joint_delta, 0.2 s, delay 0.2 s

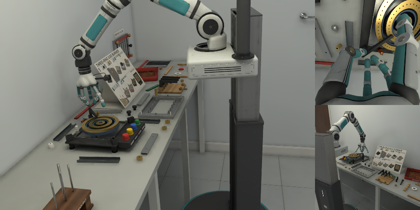R joints -1 51 87 6 44 -37, 649 30 141, -5 7 -100, 83 55 0, 16, tips 0 -17 146, 97 -32 142, 10 13 146, -10 13 146, -94 -31 143. Torso joints 869. Base. Camera 146 1563 735, 11 -92 -37, -99 -8 -8

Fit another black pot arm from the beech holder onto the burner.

R552412654496439390503t500499500i516495488m502502500r499501500l482494487 B500500500
